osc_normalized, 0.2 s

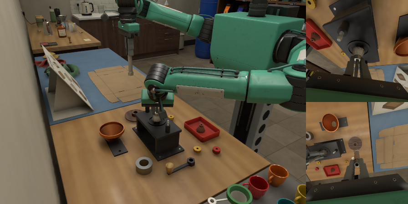R 596 -202 316, 0 1 -100, -8 -100 -1, 14. L 601 14 137, -29 -42 -86, 82 -57 0, 15. Base. Camera 1008 592 568, -49 -73 -48, -83 55 1

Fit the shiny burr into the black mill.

[0.013, 0.087, 0.022, 0.000, 0.000, 0.000, 1.00, -0.002, -0.010, -0.008, 0.013, -0.003, 0.001, 0.45, 0.000, 0.000, 0.000]
